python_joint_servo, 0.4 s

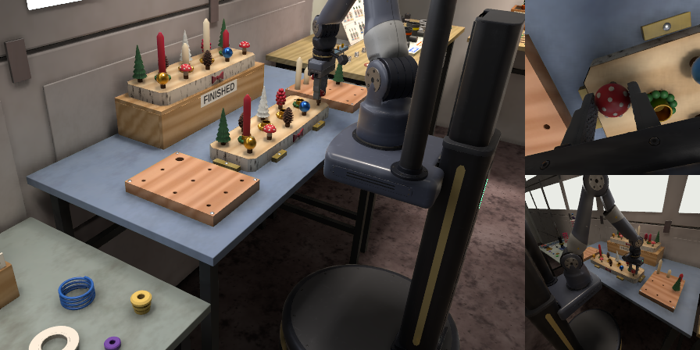R joints 37 33 107 0 41 -36, 352 -223 81, 0 0 -100, 2 100 0, 37. Torso joints 522. Base. Camera -281 1282 680, 42 -76 -49, -86 -50 4
arm.servo_j([0.651, 0.573, 1.861, -0.003, 0.710, -0.632])
arm.gripper.move(0.037)
torso.move(0.522)
base.move(0.000, 0.000, 0.000)

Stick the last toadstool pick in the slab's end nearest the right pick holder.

arm.servo_j([0.649, 0.597, 1.867, -0.004, 0.680, -0.630])
arm.gripper.move(0.033)
